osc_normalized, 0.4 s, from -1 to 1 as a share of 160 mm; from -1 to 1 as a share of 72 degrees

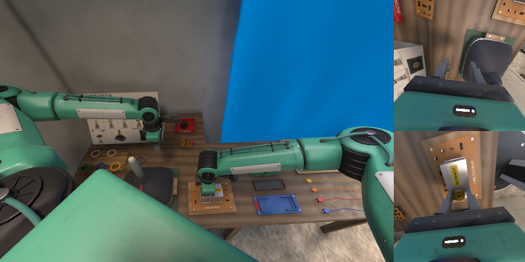R 365 119 98, 0 0 -100, -87 -49 0, 35. L 414 381 188, 0 1 -100, -86 -51 -1, 52. Base. Camera 126 39 728, 61 31 -73, 46 -89 0

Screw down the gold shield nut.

[-0.001, -0.001, 0.000, -0.006, -0.003, 0.708, 0.36, 0.000, 0.000, 0.000, 0.000, 0.000, 0.000, 0.06, 0.000, 0.000, 0.000]
